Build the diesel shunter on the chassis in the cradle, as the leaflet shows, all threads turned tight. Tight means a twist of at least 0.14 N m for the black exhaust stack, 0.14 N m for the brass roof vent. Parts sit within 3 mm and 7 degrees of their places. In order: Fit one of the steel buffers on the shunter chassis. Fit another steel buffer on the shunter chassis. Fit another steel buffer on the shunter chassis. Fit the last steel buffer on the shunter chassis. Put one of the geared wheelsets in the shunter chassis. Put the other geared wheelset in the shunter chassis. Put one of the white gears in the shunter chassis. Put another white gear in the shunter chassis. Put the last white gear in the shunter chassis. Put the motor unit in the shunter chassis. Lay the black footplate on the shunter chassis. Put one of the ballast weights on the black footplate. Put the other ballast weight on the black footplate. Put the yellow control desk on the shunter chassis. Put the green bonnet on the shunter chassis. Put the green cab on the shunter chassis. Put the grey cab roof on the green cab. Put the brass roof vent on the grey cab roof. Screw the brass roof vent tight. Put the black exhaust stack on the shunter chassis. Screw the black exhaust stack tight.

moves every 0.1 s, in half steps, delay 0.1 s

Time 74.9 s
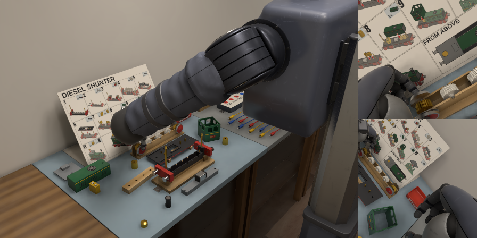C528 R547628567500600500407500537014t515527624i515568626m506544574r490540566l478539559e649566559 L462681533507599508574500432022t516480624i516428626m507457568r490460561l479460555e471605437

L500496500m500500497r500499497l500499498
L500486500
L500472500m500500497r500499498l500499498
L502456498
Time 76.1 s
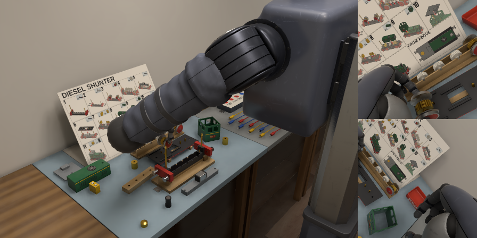C528 R547628567500600500407500537014t515527624i515568626m506544574r490540566l478539559e649566559 L493668523507599508573500432023t515480624i516428626m507455562r490457556l478458551e471608430

L598490469e530526505
L594492472e533526510
L583498477e533524514
L552514486
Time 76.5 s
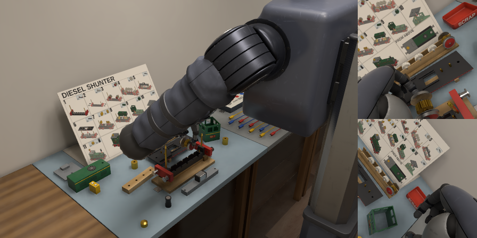C528 R547628567500600500407500537014t515527624i515568626m506544574r490540566l478539559e649566559 L513666517507599508573500432023t515480624i516428626m507455562r490457556l478458551e478614432

L523526495
L504522498
hold
hold
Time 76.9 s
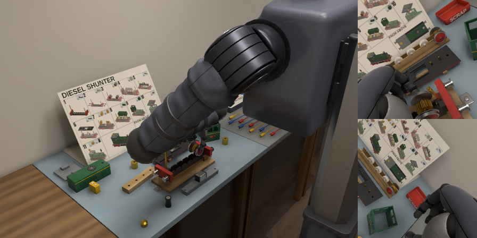C528 R547628567500600500407500537014t515527624i515568626m506544574r490540566l478539559e649566559 L516671517507599508573500432023t515480624i516428626m507455562r490457556l478458551e480616432

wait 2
L500500500
L500510500
L500522498
L500524498
